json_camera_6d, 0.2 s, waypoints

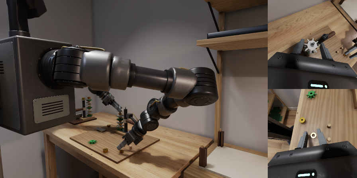R -60 281 849, -62 68 40, 46 -10 88, 32. L -90 128 1103, 72 69 11, 5 11 -99, 55. Base. Camera 418, -2 -99 -11
{"right": {"position": [-0.060, 0.281, 0.849], "rotation": [-0.637, -0.730, 0.248, 0.459, -0.101, 0.882], "gripper": 0.032}, "left": {"position": [-0.090, 0.128, 1.103], "rotation": [0.692, -0.720, -0.044, 0.048, 0.106, -0.993], "gripper": 0.055}, "base": [0.000, 0.000, 0.000]}

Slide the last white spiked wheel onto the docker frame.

{"right": {"position": [-0.060, 0.281, 0.848], "rotation": [-0.638, -0.729, 0.248, 0.460, -0.103, 0.882], "gripper": 0.032}, "left": {"position": [-0.090, 0.142, 1.104], "rotation": [0.696, -0.717, -0.050, 0.042, 0.110, -0.993], "gripper": 0.063}, "base": [0.000, 0.000, 0.000]}
